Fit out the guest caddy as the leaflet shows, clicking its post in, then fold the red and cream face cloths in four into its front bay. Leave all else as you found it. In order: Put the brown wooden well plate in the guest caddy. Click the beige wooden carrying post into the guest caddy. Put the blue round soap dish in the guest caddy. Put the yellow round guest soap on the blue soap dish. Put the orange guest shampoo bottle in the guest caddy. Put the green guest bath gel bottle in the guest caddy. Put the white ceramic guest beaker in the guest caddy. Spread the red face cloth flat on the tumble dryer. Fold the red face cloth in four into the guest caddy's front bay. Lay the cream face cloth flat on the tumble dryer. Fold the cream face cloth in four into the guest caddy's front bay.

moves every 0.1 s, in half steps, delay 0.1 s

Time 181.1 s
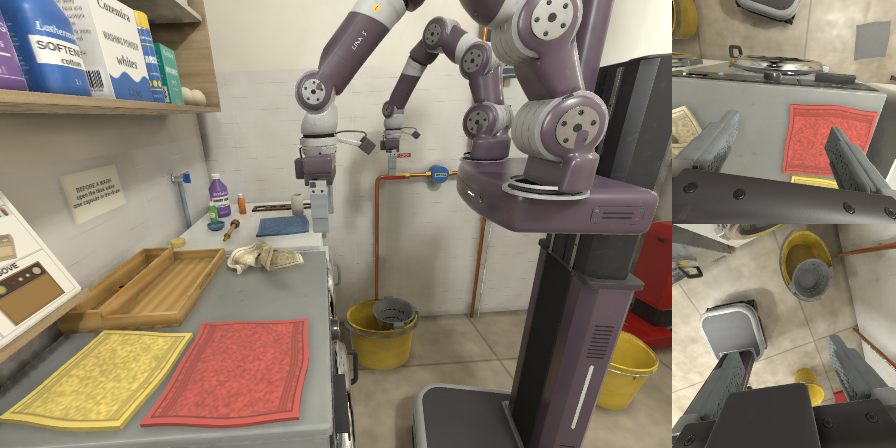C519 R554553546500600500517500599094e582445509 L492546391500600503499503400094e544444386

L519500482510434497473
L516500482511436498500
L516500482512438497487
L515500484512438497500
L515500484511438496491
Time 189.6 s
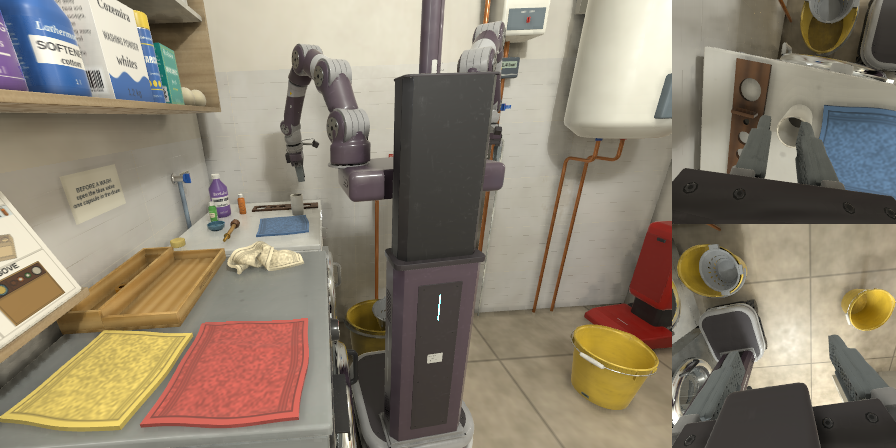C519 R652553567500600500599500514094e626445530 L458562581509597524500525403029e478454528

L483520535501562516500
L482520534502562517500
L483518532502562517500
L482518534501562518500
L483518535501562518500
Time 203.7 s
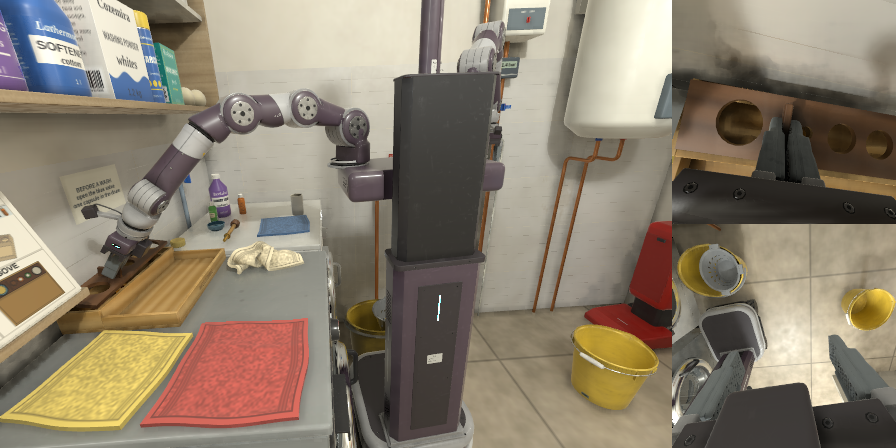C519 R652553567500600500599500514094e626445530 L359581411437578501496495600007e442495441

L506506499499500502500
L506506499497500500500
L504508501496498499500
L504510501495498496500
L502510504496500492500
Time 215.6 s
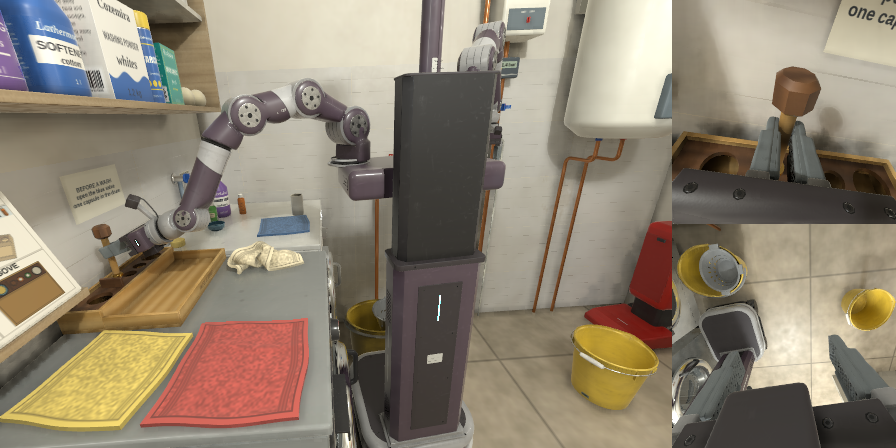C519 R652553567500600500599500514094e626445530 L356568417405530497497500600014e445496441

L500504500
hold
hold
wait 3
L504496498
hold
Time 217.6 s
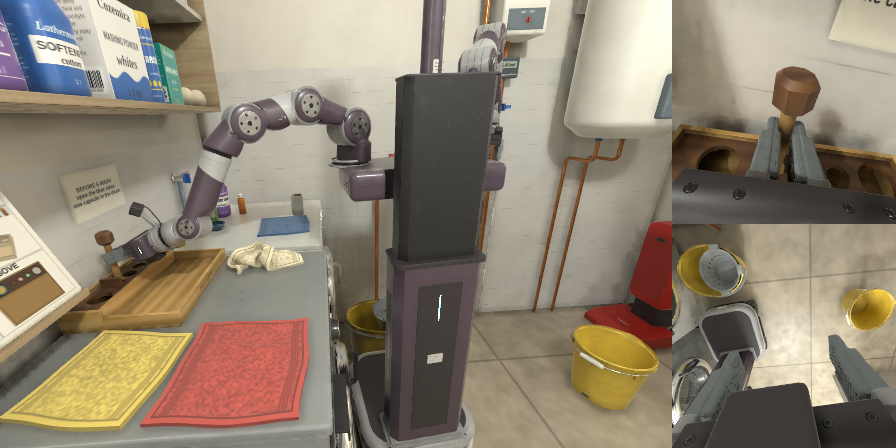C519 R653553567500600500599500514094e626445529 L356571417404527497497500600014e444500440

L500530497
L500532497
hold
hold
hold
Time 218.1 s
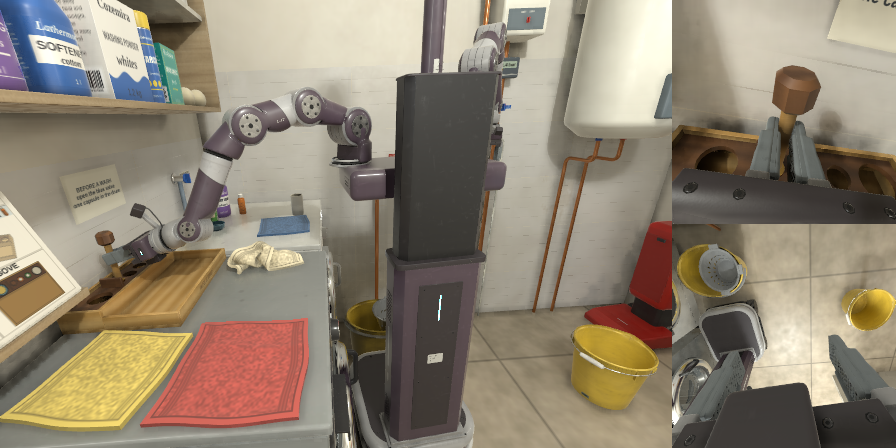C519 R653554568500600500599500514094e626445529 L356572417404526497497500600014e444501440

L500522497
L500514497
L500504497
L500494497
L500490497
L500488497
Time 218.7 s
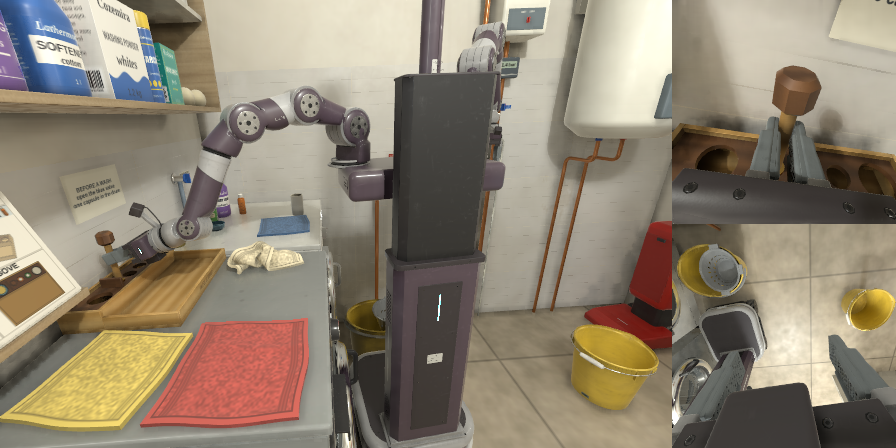C519 R652553567500600500599500514094e625445529 L356572417404529497497500600014e444499440

hold
hold
hold
hold
hold
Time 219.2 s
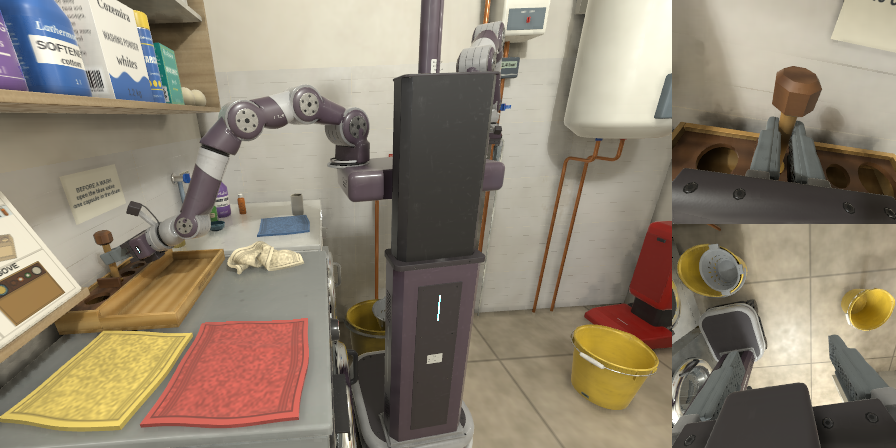C519 R652553567500600500599500514094e626445529 L356571416405530496496501600014e444498440

L503492502500500500500
hold
L503490502
hold
L503488502
hold
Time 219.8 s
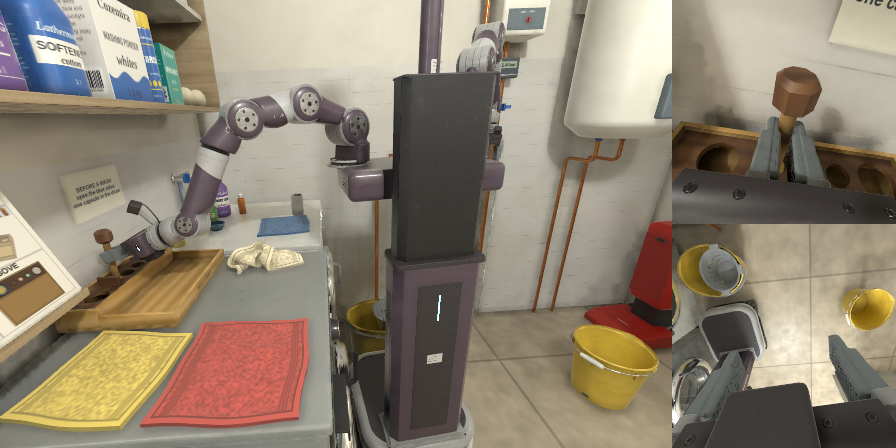C519 R652553567500600500599500514094e626445529 L356570416404529496496501600014e444497440

L503490500
L503492500
hold
hold
hold
L503498502
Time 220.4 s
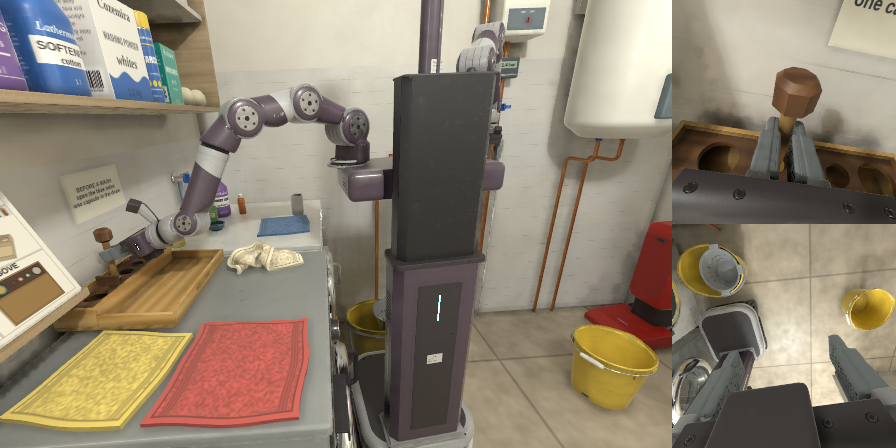C519 R652553567500600500599500514094e626445529 L355570416404529496496501600014e444496440

L503502502
L506508502
L506512502
L506514502
L506512502
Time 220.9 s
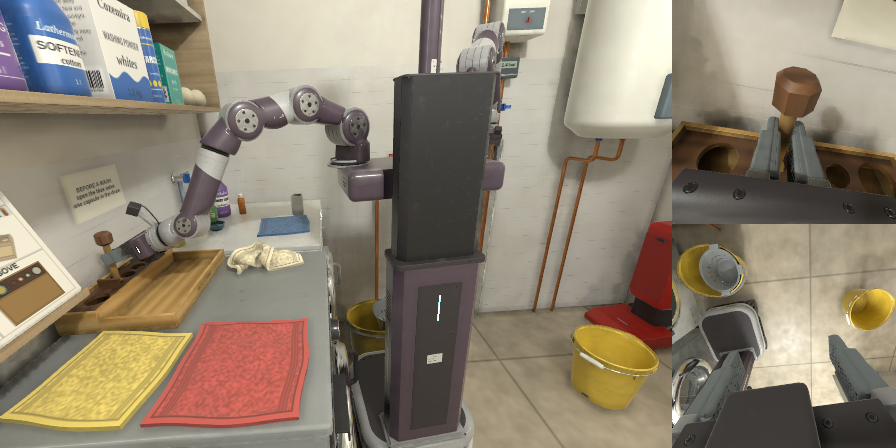C519 R652553567500600500599500514094e626445529 L355572416405530496496501600014e444498440

L506518502
L506524502
L506530502
L506534502
L506536502
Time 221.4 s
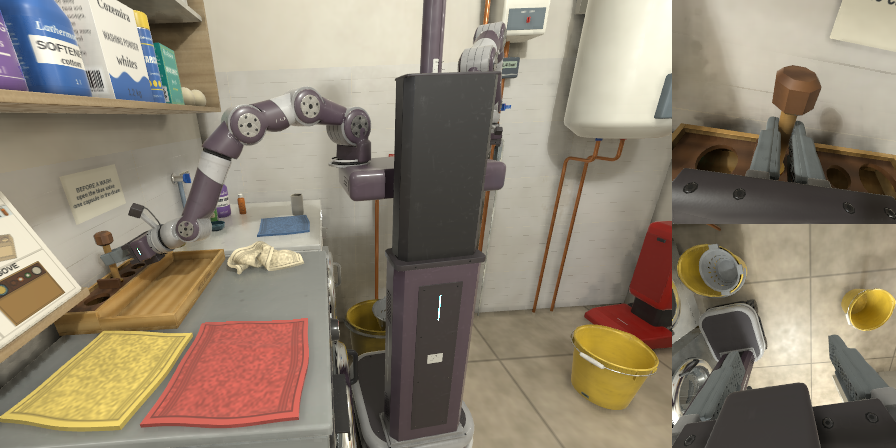C519 R653553567500600500599500514094e626445529 L355572416404526497497501600014e444501440

L506538502
hold
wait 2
L505528504
L505518504
L506506502
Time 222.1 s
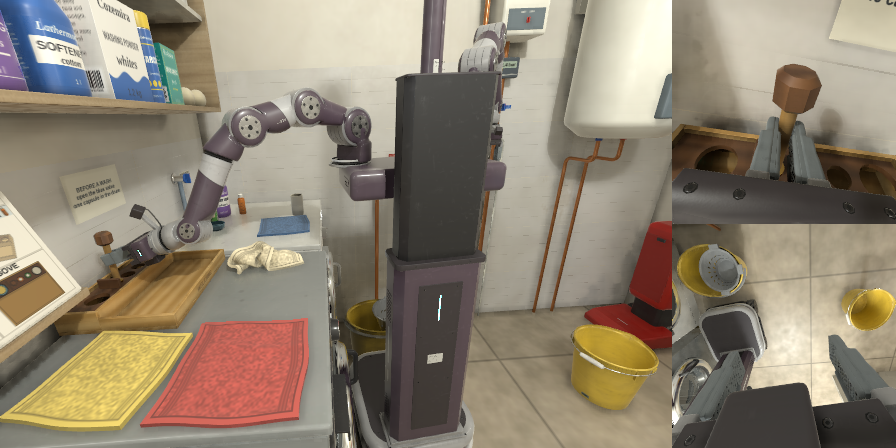C519 R653553567500600500599500514094e626445529 L355572416403526496496501600014e444501440

L506494502
L504490501
hold
L504488501
hold
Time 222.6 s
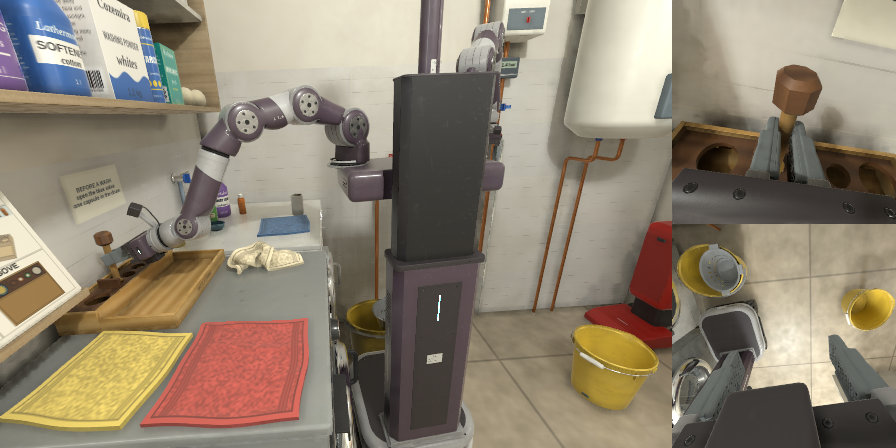C519 R652553567500600500599500514094e626445529 L355572416405530496496501600014e444498440

hold
hold
L502498501
L503502502500500500514
hold
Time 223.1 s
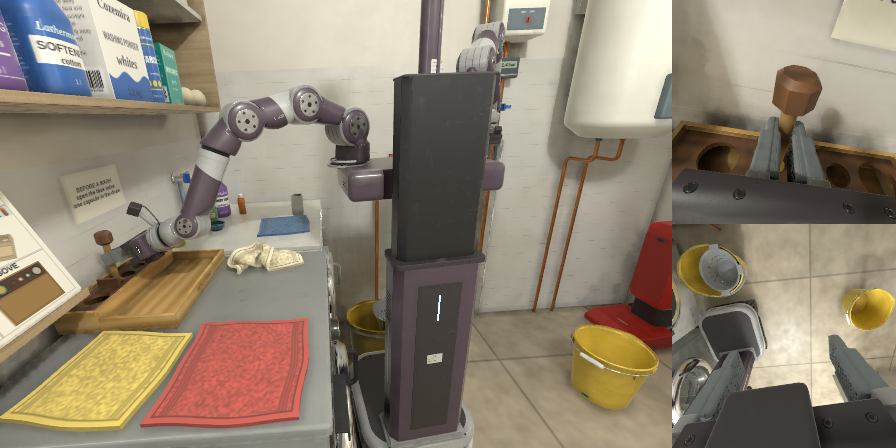C519 R652553567500600500599500514094e626445529 L355572416405530496496501600014e444498440

hold
hold
hold
hold
hold
hold
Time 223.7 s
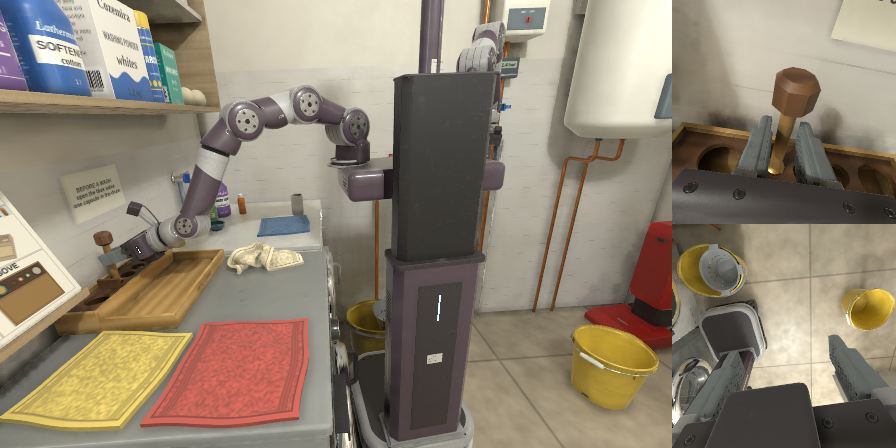C519 R652553567500600500599500514094e626445529 L356571416405530496496501600028e444498440

hold
hold
hold
L514494501
L530486503
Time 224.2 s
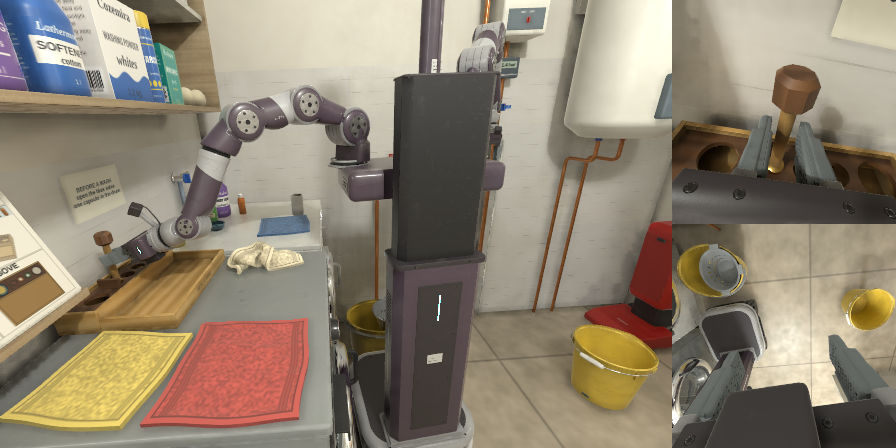C519 R652553567500600500599500514094e626445529 L356572416405529496496501600028e444499440

L552478514498502499500
Re502500501 L563474536498506496500e533452510
L553484578496516489500e530454533
Re500498503 L536494621493526482500e516458552
Re502500501 L519506640492532481500e495462556
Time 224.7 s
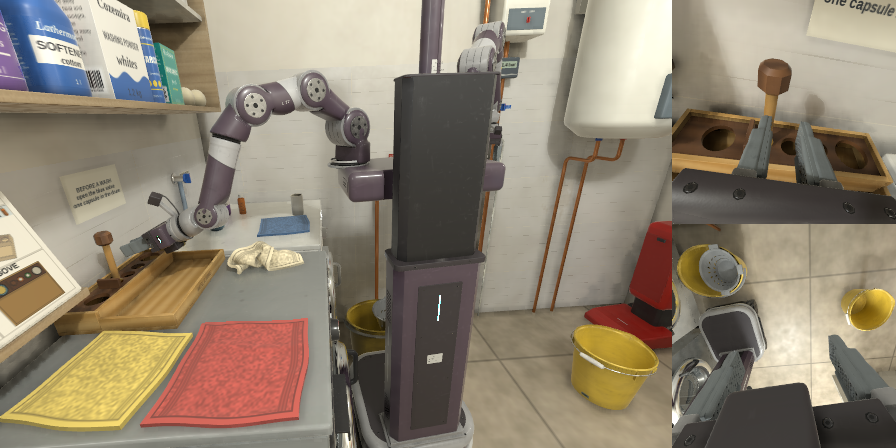C519 R653553567500600500599500514094e626445529 L368568427406534502503503600028e450487446

L509510643493534480500
L508514642493534480500
L508512642491534478500
L509512640491532478500
L510510638493532480500
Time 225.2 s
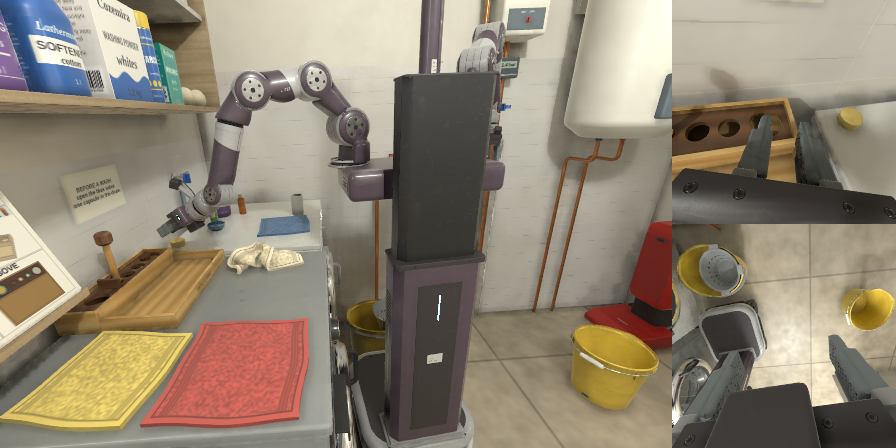C519 R652553567500600500599500514094e626445529 L370571463418551524532507595028e446479462

L510510638493532480500
L510510638493532480500
L510510638491532478500
L511512637490532480500
L511510634492532481500
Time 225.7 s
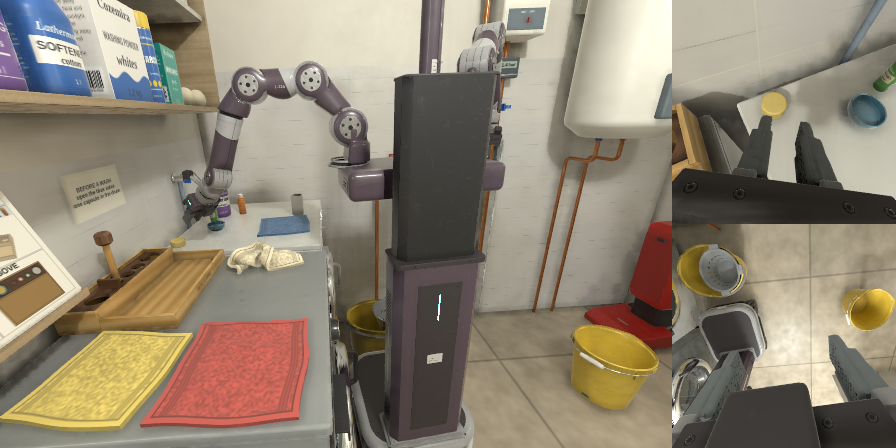C519 R652553567500600500599500514094e626445529 L371574499437567539557505582028e442476480

L512508630492532481500
L509506600494524485500
L506504568497516490500
L505500534499508494500
hold
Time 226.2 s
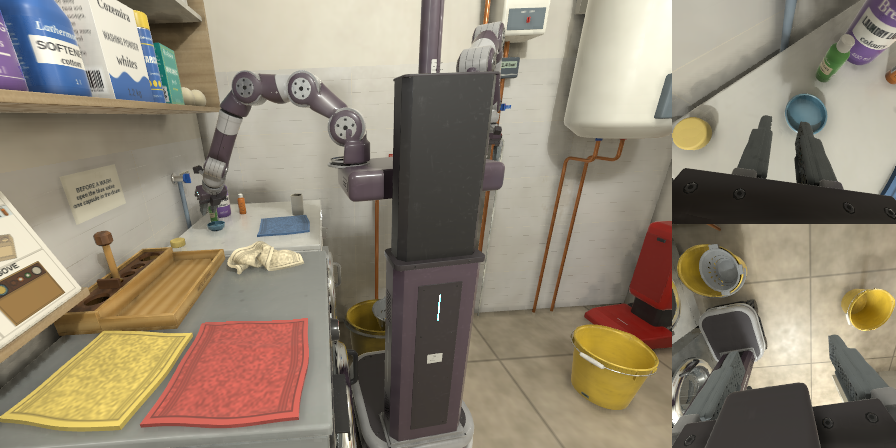C519 R652553568500600500599500514094e626445529 L373577526456577547573501568028e438476493

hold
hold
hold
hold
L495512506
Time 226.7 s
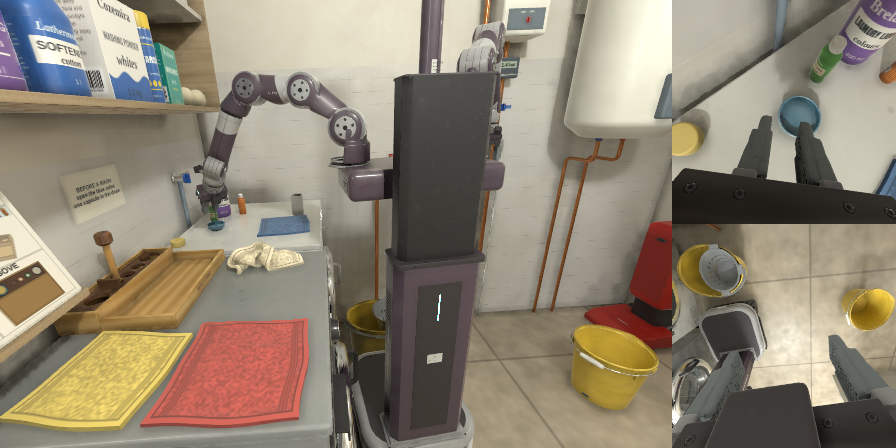C519 R652553567500600500599500514094e626445529 L373576526457577547574500568028e438476493

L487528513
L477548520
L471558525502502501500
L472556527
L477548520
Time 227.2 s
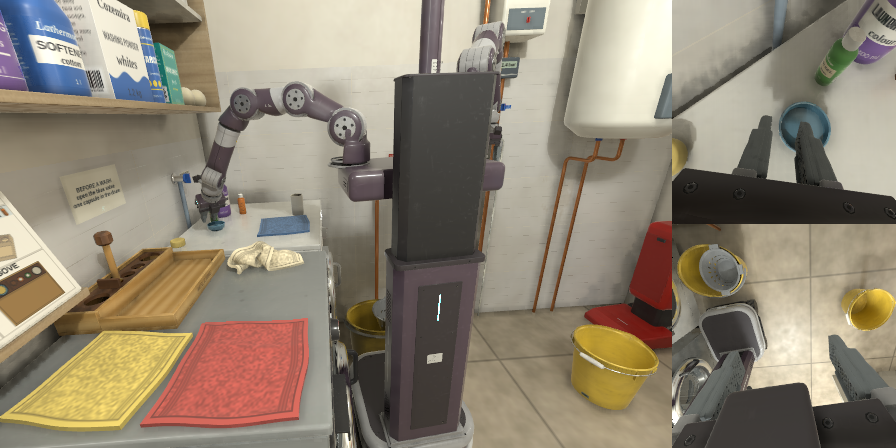C519 R652553567500600500599500514094e626445529 L368587531457577548574500567028e434486495

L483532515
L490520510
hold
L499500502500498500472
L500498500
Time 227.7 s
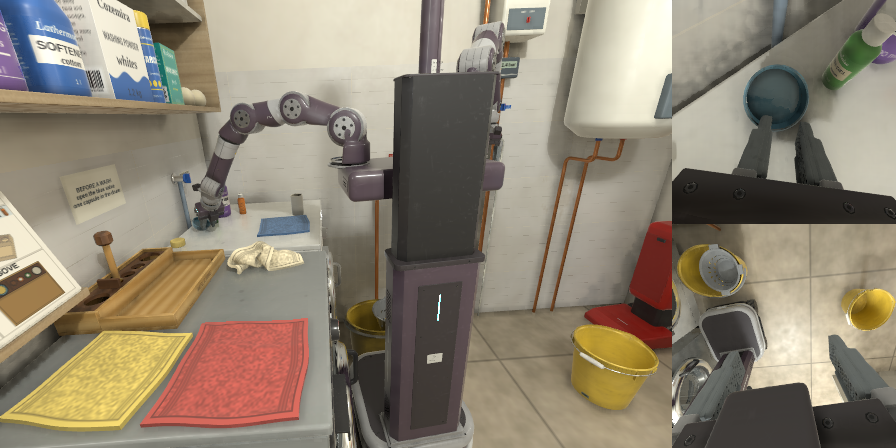C519 R652553567500600500599500514094e626445529 L365594534457577548574500567028e432497498

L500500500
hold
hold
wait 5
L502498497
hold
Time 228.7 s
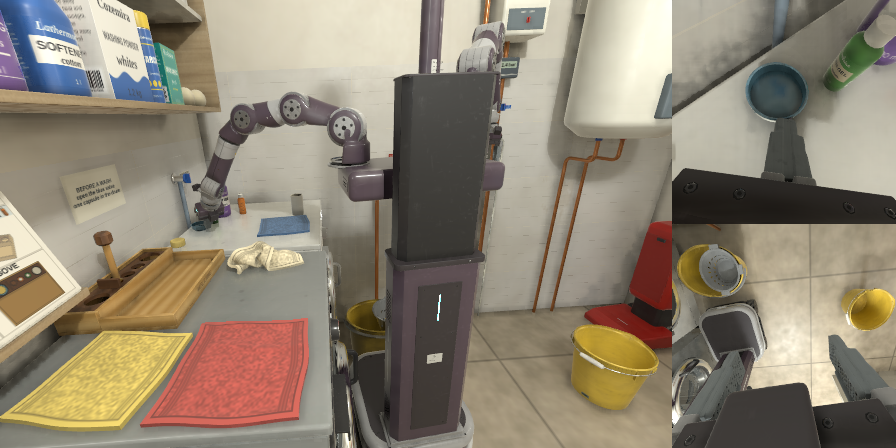C519 R652553567500600500599500514094e626445529 L364594534457577548574500568000e432497498

hold
hold
L495478494500496503513
L484458488500490503526
L475430481499484502500
L468418476500478500500
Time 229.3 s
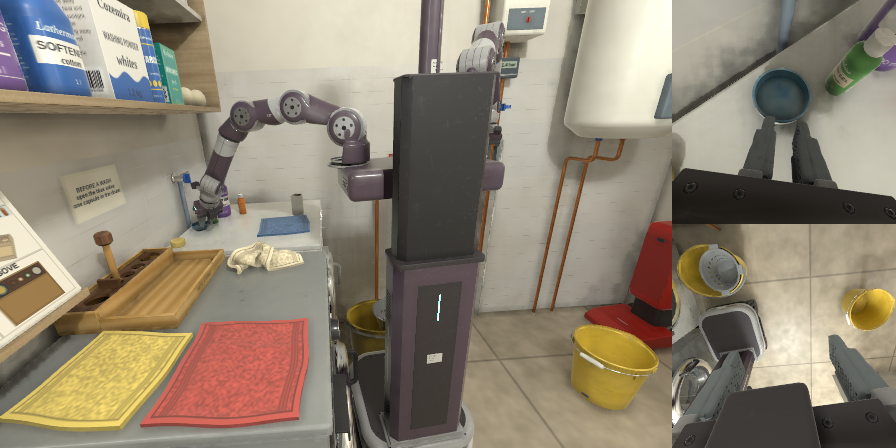C519 R652553567500600500599500514094e626445529 L363591533454576546571500570026e433494498

L471424478500480500500
L479444484500486500500
L489468492
hold
L501498498
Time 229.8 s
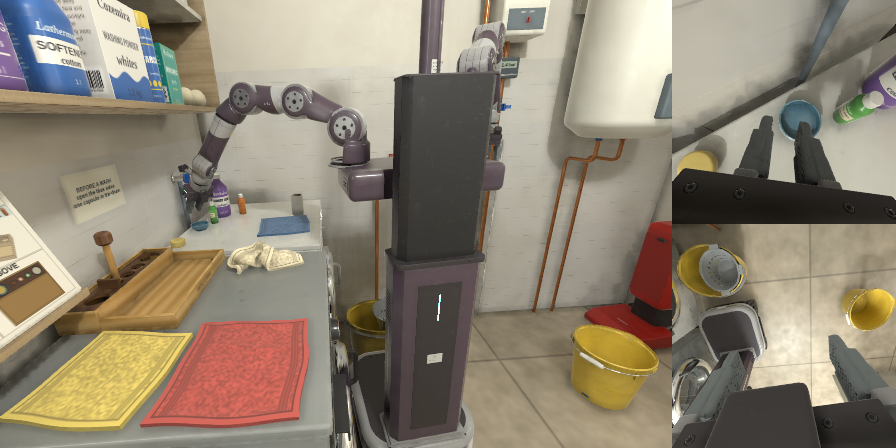C519 R652553567500600500599500514094e626445529 L357575529449576540561500579026e434482497

hold
L500500500
L498512503
L491528508500498500500
L481548515
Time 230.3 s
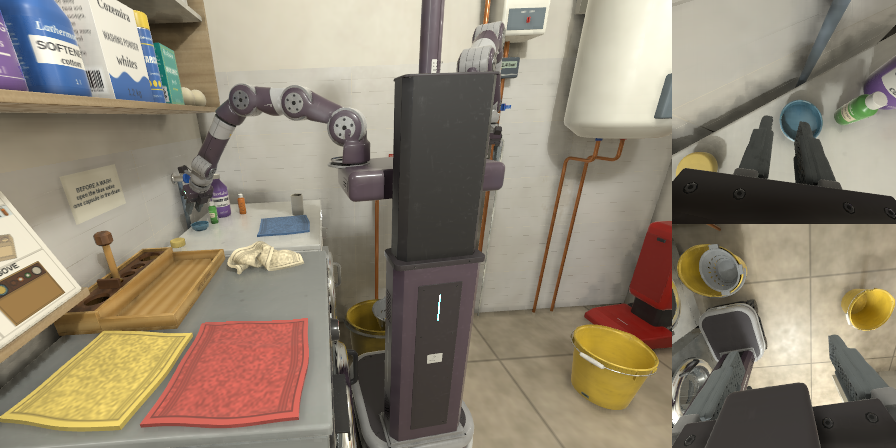C519 R652553567500600500599500514094e626445529 L356578530449576539561500579026e433486497

L473564519
L471562521
L474550518
L480532513
L488518509
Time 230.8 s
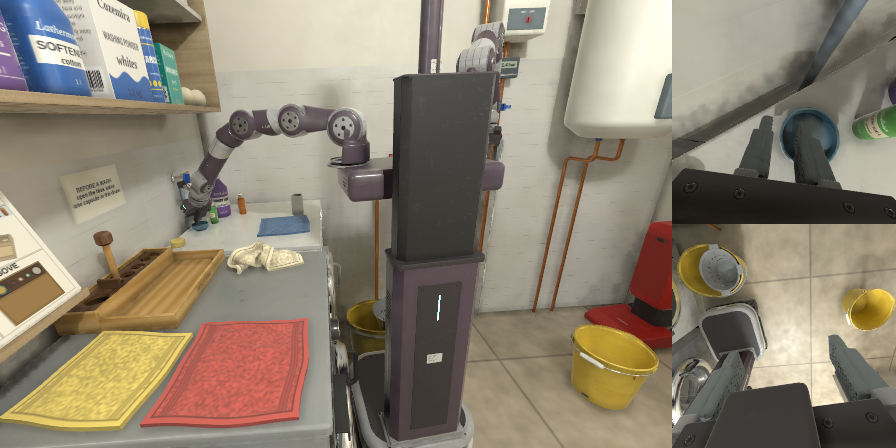C519 R652553567500600500599500514094e626445529 L349593534449577539561500579026e430504500

L495506504
L497500500500500503474
L498500499
hold
hold
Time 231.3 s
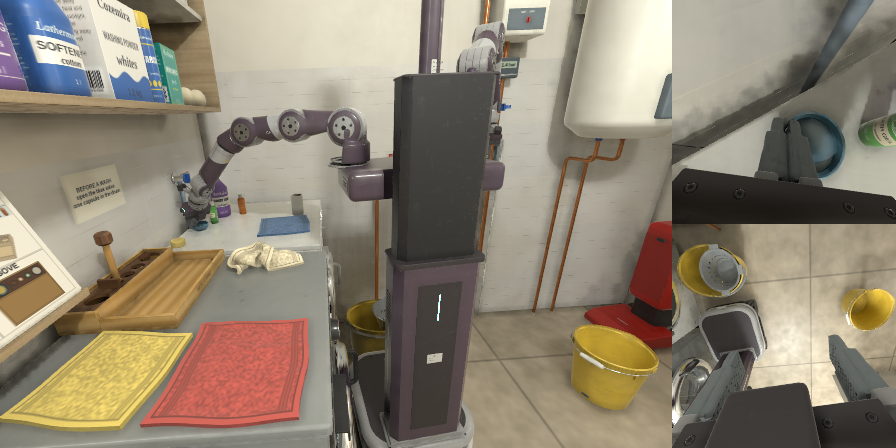C519 R652553567500600500599500514094e626445529 L348594535449576539561500579005e430506500

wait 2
L500484500
L501468496
L505446474
L513436447
L517428412
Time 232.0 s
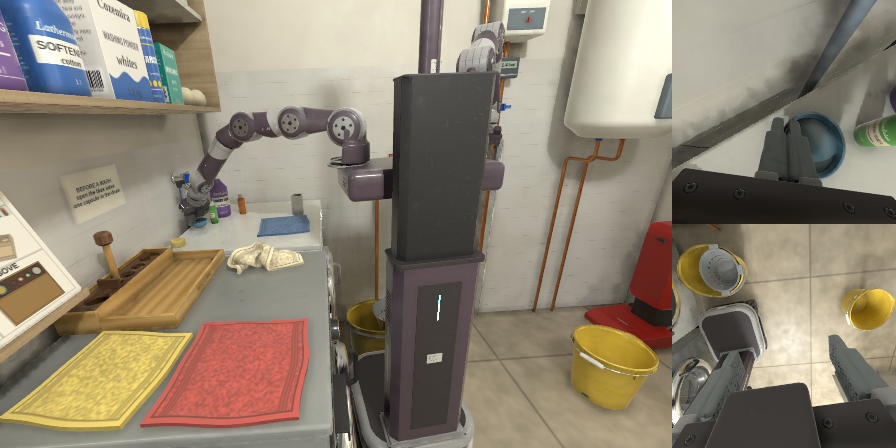C519 R652553568500600500599500514094e626445529 L348587532448576539561501580004e430496497

L523432387500500497500
L529440379
L536452384500498497500
L541464383500488497500
L549470379501476498500
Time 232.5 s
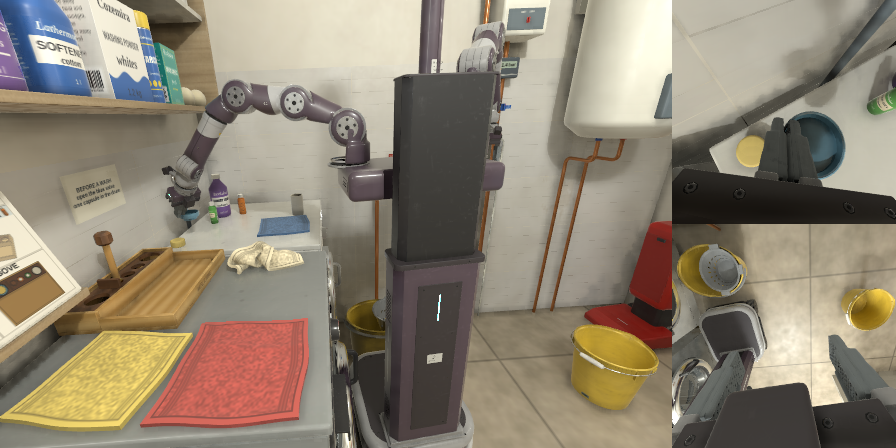C519 R652553567500600500599500514094e626445529 L354573507448576539560501580004e433481484

L557476375500470500500
L562482376498470499500
Re500502500 L566488377500470497500e534458445
L567490380500468497500
L567494380498468499500
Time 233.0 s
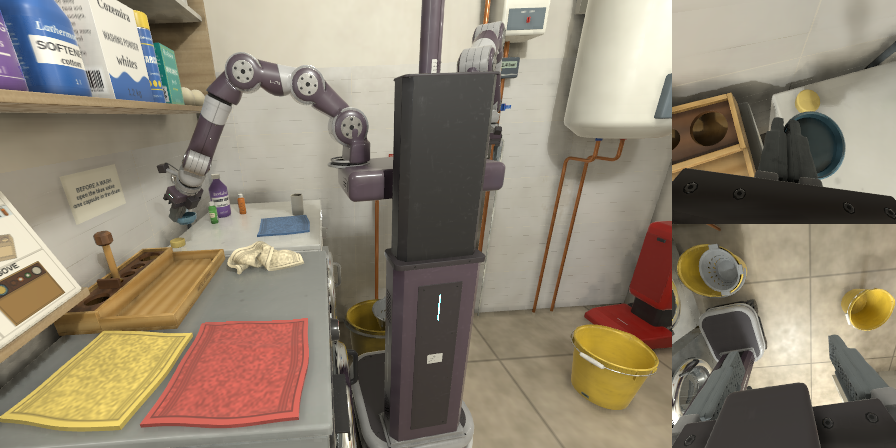C519 R652553567500600500599500514094e625445529 L370567472440576524536500593004e444466466

L567496383498470499500
L568498378500470500500
L566498374500468500500
L557500370500466500500
L545502368500468497500
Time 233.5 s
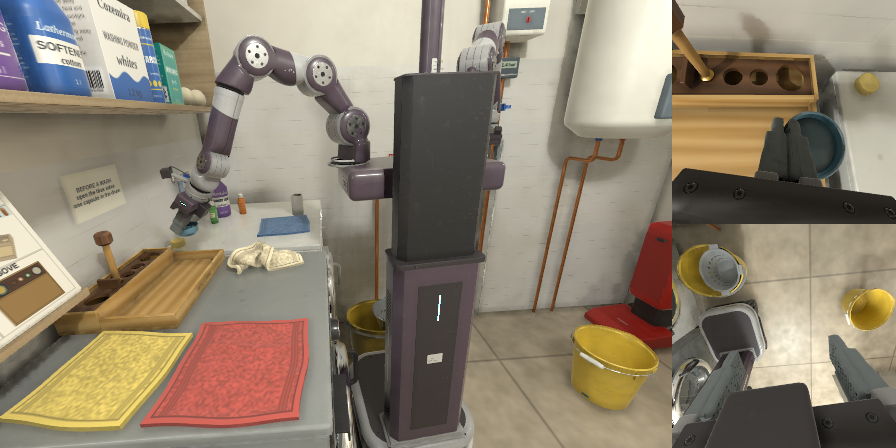C519 R652553567500600500599500514094e625445529 L385567444435576508512500599004e453463454

L526504367500468497500
L503506367498468499500
L470508381497468500500
L440510401497470500500
L419512421497472500500
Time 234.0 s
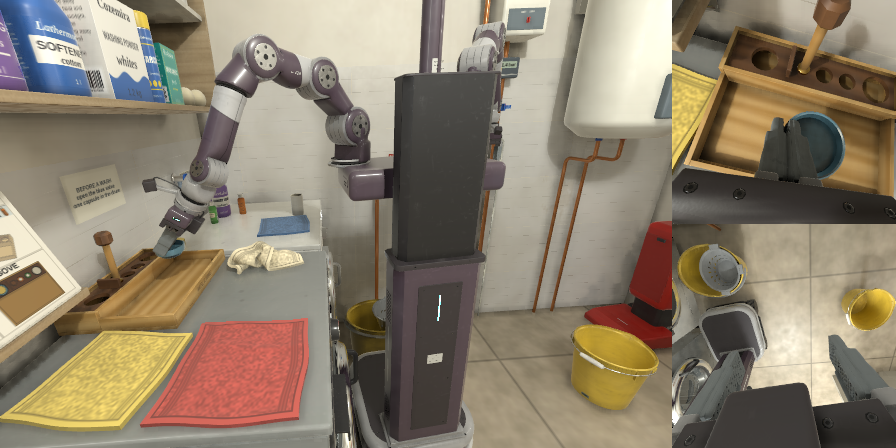C519 R653553567500600500599500514094e626445529 L389568411436577491485499599004e456467441

L414512435497474500500
L412512443498476503500
L424516452498482503500
L432522463498488503500
L442522471498492503500
